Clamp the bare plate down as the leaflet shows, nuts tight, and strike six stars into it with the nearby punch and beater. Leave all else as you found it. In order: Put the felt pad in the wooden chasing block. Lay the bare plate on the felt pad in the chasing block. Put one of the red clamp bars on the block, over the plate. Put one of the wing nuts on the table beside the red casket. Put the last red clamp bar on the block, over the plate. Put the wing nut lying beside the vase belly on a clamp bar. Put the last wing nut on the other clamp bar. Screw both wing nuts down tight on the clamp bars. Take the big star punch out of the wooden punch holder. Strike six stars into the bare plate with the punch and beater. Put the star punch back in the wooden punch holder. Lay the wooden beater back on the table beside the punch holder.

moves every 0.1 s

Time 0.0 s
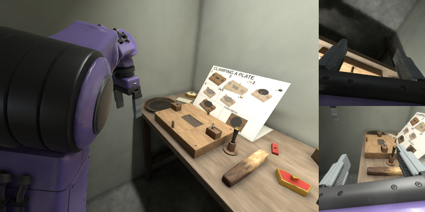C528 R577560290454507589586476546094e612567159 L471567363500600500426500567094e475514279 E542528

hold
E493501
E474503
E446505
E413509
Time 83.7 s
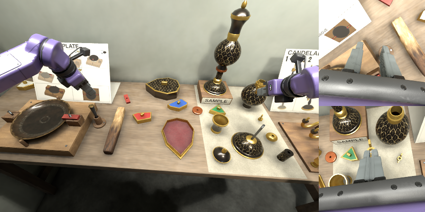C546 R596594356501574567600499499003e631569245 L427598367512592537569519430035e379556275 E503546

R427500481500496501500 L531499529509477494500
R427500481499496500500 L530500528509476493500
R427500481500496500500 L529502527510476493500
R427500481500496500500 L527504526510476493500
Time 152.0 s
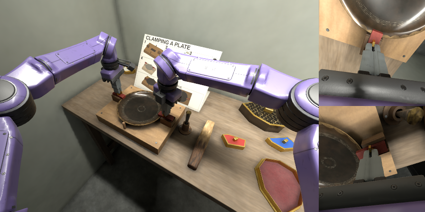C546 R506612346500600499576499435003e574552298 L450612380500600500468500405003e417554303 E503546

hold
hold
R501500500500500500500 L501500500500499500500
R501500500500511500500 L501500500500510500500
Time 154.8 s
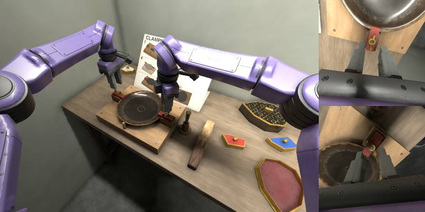C546 R506603346500600499526499404030e573549296 L450603380500600500464500407029e419551302 E503546

L500500500500426500500
L500500500500425500500
L500500500500426500500
L500500500500426500500
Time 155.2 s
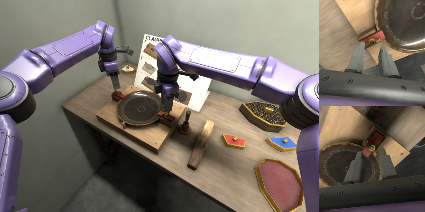C546 R506603346500600499526499404030e573549296 L450603380500600500543500410029e419551302 E503546

L500500500500426500500
L500500499501425500500
L500500499501425500500
L500500499500425500500
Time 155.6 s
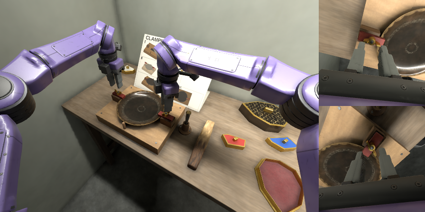C546 R506603346500600499526499404030e573549296 L450603380499600500595501469029e418551302 E503546

L500499500500426499500
L500500500500426499500
L500500500500426500500
L500500500500438500500
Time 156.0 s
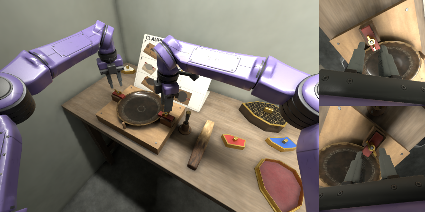C546 R506603346500600499526499404030e573549296 L450603380500600500588500547029e418552302 E503546

L500500500500459500500
hold
L500500500500493500500
hold
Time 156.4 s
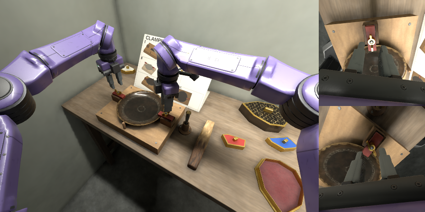C546 R506603346500600499526499404030e573549296 L450603380500600500573500568029e418552302 E503546

hold
R510498501502496498500 L509499494504503501500
R522497502504491496500 L519498489509506503500
R535497503507486494500 L532498482515509504500
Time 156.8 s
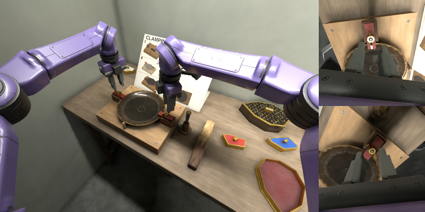C546 R509603346502600502531501405030e575548295 L453603378498600505576498566029e416551301 E503546

R543497504510482493500 L540498477518511505500
R548499504511480493500 L544500474520513505500
R549499505511479492500 L546500474521514505500
R549500505511479492500 L546501474521514505500
